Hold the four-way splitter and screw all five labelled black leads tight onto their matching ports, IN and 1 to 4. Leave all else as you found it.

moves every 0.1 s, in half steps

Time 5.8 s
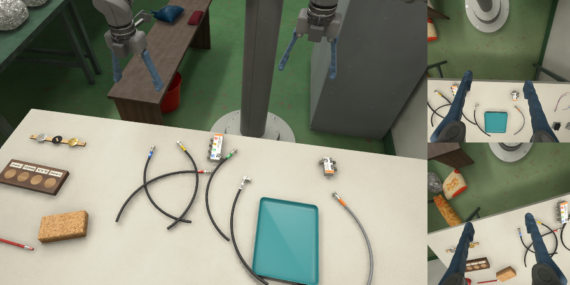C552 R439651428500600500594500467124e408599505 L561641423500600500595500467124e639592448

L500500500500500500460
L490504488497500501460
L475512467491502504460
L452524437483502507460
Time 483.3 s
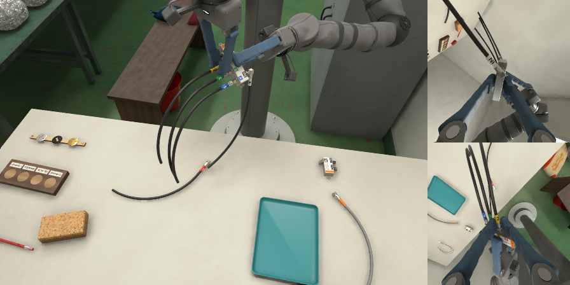C552 R500610391503600504436499577010e469570462 L506610395424487437548423457016e633636464

R502500501500500500497
hold
hold
hold
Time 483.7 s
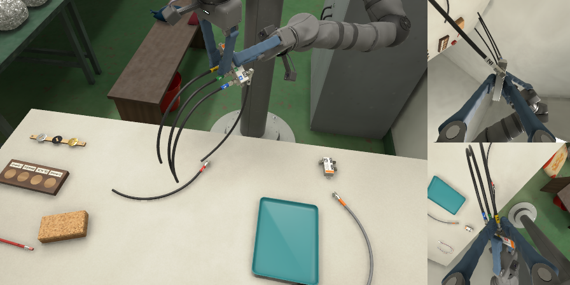C552 R500610391503600504436499577010e469570462 L506610395424487437548423457016e633636464

hold
R500502500500500500511
hold
hold
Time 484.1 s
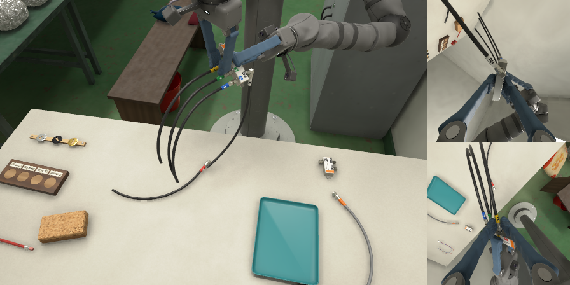C552 R500610391503600504436499577012e469570462 L507610395424487436548423457016e633636464

hold
hold
hold
L500496500
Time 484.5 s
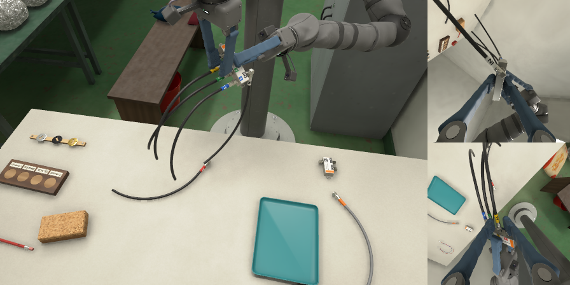C552 R500610391503600504436499577021e469570462 L507610395424488436548423457016e633636464

hold
L499496502511502513500
L497498501546508542500
R500502500 L496498503582514572500
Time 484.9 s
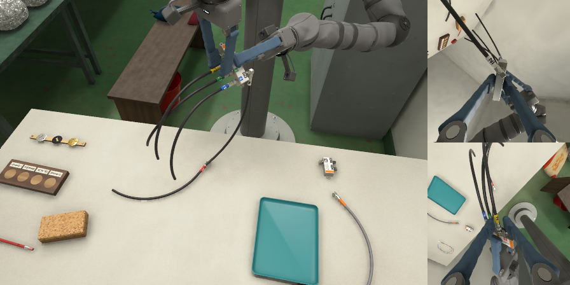C552 R501610391503600504436499577021e469570462 L507610395424488436551429452016e632637465

L495500504609520594500
L496502503622520604500
L498502504626520608500
L498500504628520609500
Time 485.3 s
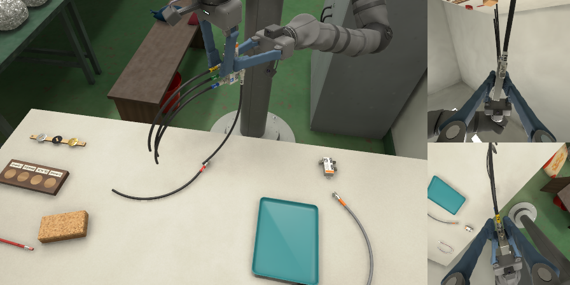C552 R501611391503600504436499577021e469570462 L506610395424487437564499423016e625648472

L498498504628520609500
L498498504614518597500
L498498504580514568500
hold
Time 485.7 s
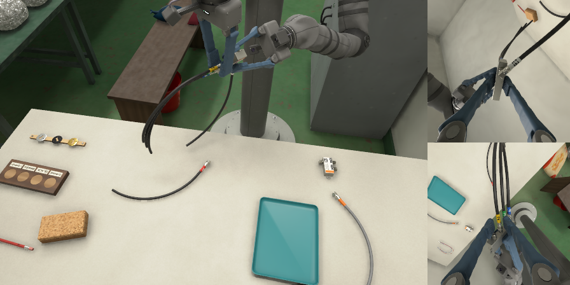C552 R500610391503600504436499577021e469570462 L506610396424488436539571441016e614658481

hold
hold
hold
hold
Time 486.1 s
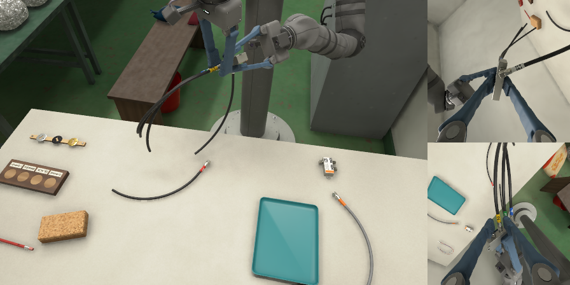C552 R500610391503600504436499577021e469570462 L506610396424488436533577446016e612659483

hold
R500502500501500498486
hold
hold
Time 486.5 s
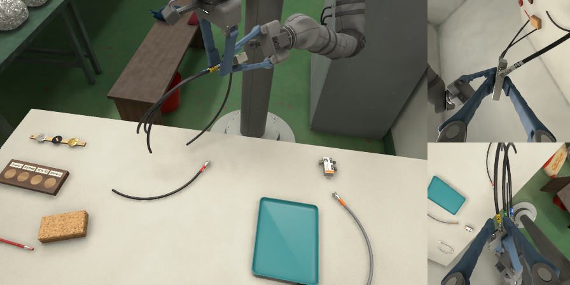C552 R500610391503600504436499577021e469570462 L505610396424488436533577446016e612659483

hold
hold
hold
hold
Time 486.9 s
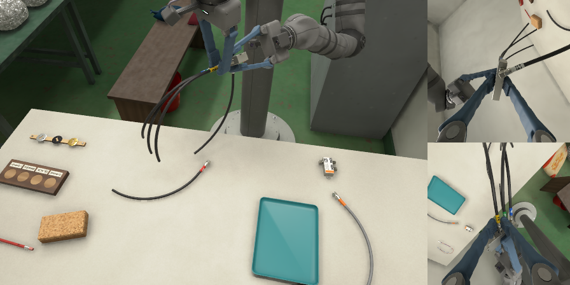C552 R500610391504600504436499577010e469570462 L506610396424487436533577446016e612659483

hold
R503502499500500500497 L499500502498500499500
R502502501500500500497 L499500502473496479500
R502502501500500500497 L500500500437490447500
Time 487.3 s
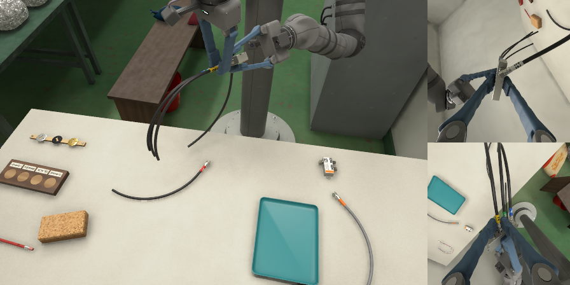C552 R500610391504600504436499577010e469570462 L506610396424487436534576444016e613659482

R502502501498500499497 L501500498402484420500
R503502499498500499497 L502500496382482401500
R503502499500500500497 L502500496374480395500
R503502499500500500497 L503500495373480394500
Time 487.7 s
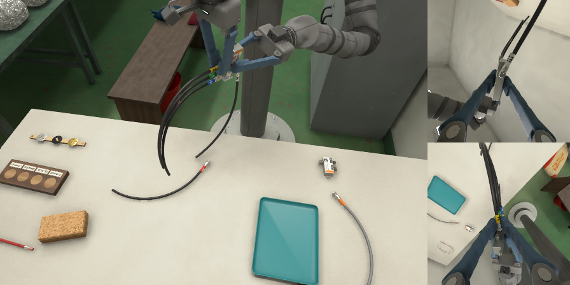C552 R500610391504600504436500577010e468570462 L506610395424487436562516423016e622652475

R502502501500500500497 L503498495371480393500e567416436
R502500501500502500497 L502498496373480394500e562410437
R502500501500502500497 L502498496397482415500e546424450
R502500501500500500497 L504498497435488446500e527452469
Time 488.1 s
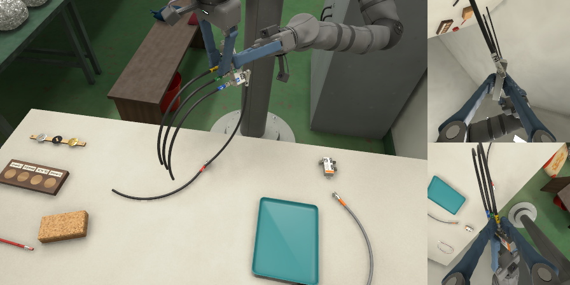C552 R500610391504600504436499577010e469570462 L506610395424487437555436447016e631639466

R502502501500500500497 L502498496468494475500e512478486
R502502501500500500497 Le505492496
R500500500500500500497 Le500498500
R500500500500500500497
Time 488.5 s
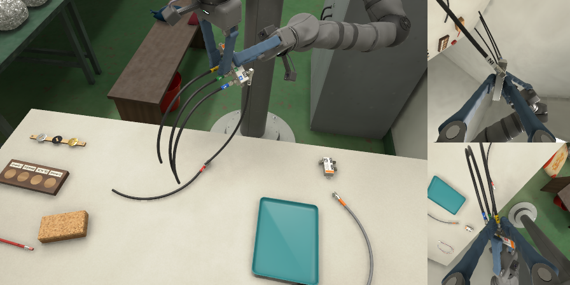C552 R500610391503600504436499577010e469570462 L506610395424487437548423457016e633636464

R500500500500500500497
R500500500500500500497
R502500501500500500497
R502502501500500500497
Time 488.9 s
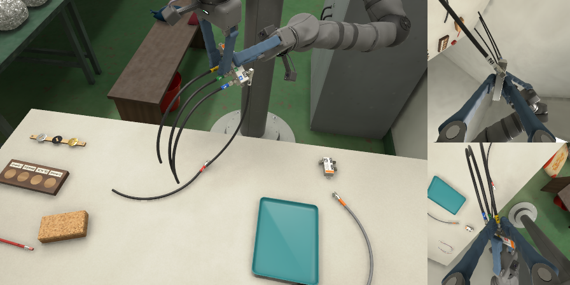C552 R500610391504600504436500577010e469570462 L506610395424487437548423458016e633636464

hold
R499502502500500500497
R499500502500500500497
R499500502500500500497
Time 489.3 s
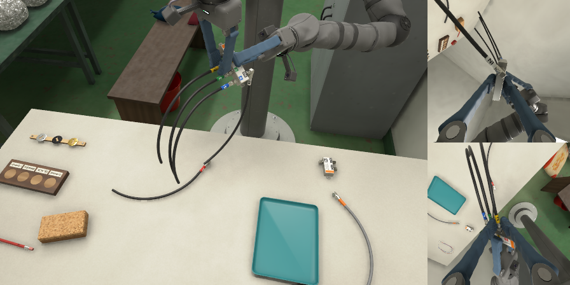C552 R501610391504600503436500577010e468570462 L506610395424487437548423458016e633636464

hold
hold
R500502500502500501511
hold
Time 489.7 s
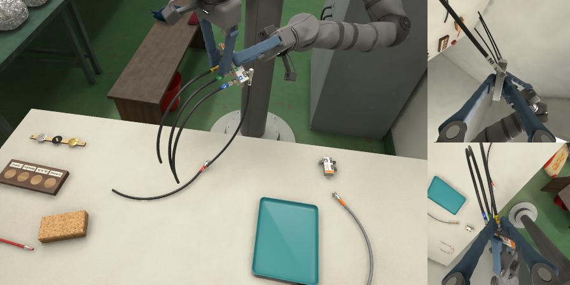C552 R500610391504600503436500577010e468570462 L506610395424487437548423458016e633636464

hold
hold
R502502501
R502502501
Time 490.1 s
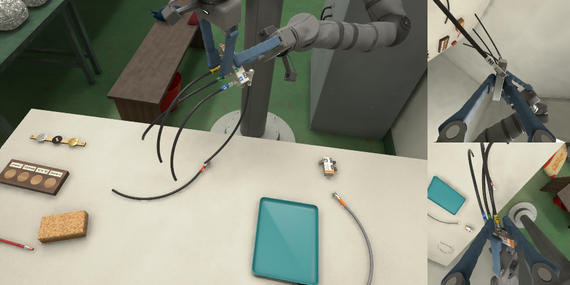C552 R500610391503600504436499577021e469570462 L507610395424488436548423457016e633636464

hold
hold
L499496502511502510500
R502504501501498498500 L496498503543508538500
